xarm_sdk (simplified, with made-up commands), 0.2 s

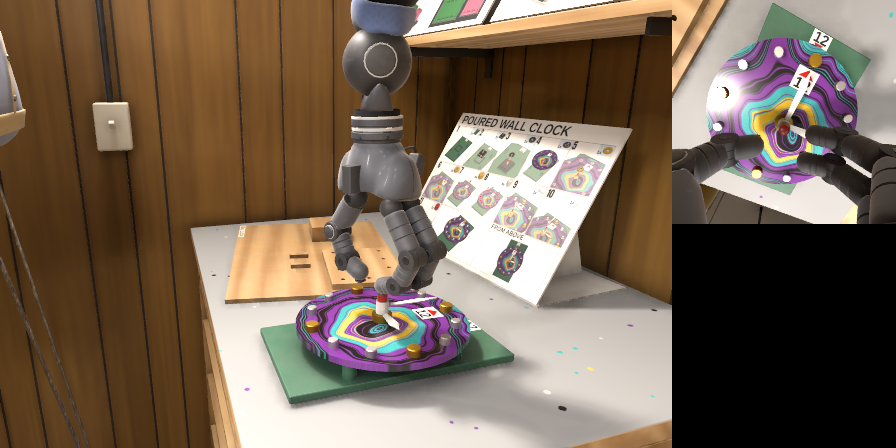R 614 -243 92, 1 -2 -100, 40 -92 3, 38, tips 0 -32 160, 15 31 161, -15 25 159. Camera 385 -804 337, 29 92 -27, 95 -30 0
arm.set_servo_cartesian([613.9, -243.4, 92.2, 178.5, -0.3, 23.5])
arm.set_gripper_position(210)
arm.move_thumb(0.0, -32.4, 159.5)
arm.move_index(15.2, 30.9, 160.9)
arm.move_middle(-15.2, 24.6, 159.1)

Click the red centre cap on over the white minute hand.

arm.set_servo_cartesian([607.9, -243.4, 121.7, 178.5, -0.1, 23.5])
arm.set_gripper_position(279)
arm.move_thumb(0.0, -37.2, 159.8)
arm.move_index(15.2, 36.0, 161.5)
arm.move_middle(-15.2, 35.1, 160.6)
